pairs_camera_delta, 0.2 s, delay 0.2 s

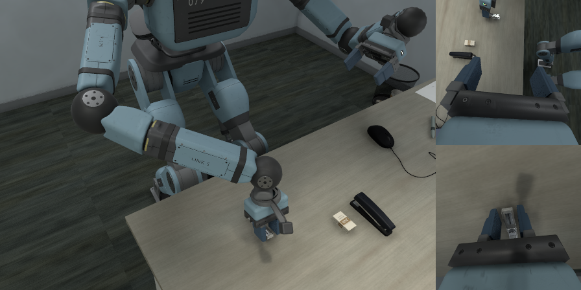R 123 213 846, 10 86 49, -87 31 -37, 32. L 396 -203 921, -68 73 8, -48 -53 69, 94. Camera 751, 3 -74 -67

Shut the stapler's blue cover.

R: position x=+0 y=+0 z=+0 rotation rx=-1.5 ry=+0.3 rz=-0.4 grip=-32 | L: position x=+0 y=+0 z=+0
